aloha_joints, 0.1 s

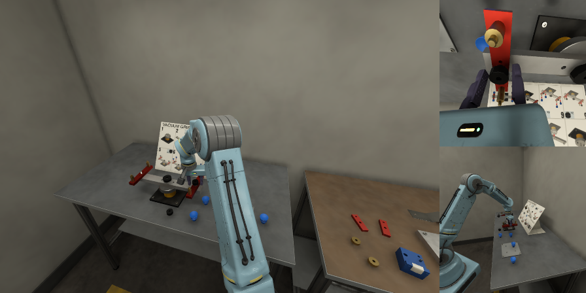R joints 21 33 9 95 -23 62 10, 571 -139 124, -1 0 -100, 61 79 0, 44. Torso joints 500. Base. Camera 11 128 664, 68 -54 -50, -62 -79 0
[0.372, 0.572, 0.154, 1.661, -0.395, 1.081, 0.183, 0.61, 0.500, 0.000, 0.000, 0.000]

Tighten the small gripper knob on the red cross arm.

[0.437, 0.560, 0.250, 1.692, -0.457, 1.072, -0.167, 0.61, 0.500, 0.000, 0.000, 0.000]
